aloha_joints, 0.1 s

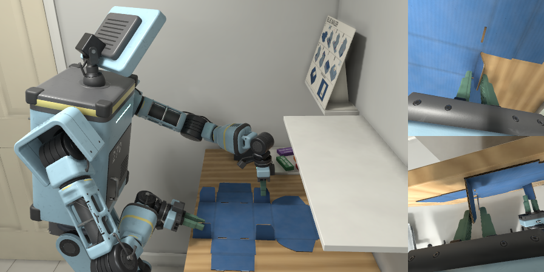R joints 41 29 -91 122 -39 -93 89, 367 -83 62, 93 -1 -38, 1 100 0, 18. L joints 71 10 -54 53 48 -91 32, 596 140 59, 4 -1 -100, -1 100 -1, 18. Torso joints 501. Base. Camera 501 -1133 865, -9 91 -41, 100 9 -4
[1.243, 0.177, -0.935, 0.931, 0.830, -1.582, 0.565, 0.16, 0.718, 0.514, -1.582, 2.125, -0.673, -1.615, 1.554, 0.16, 0.501, 0.000, 0.000, 0.000]

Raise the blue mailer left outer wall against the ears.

[1.243, 0.177, -0.935, 0.932, 0.830, -1.583, 0.566, 0.15, 0.718, 0.514, -1.582, 2.124, -0.673, -1.614, 1.554, 0.13, 0.501, 0.000, 0.000, 0.000]
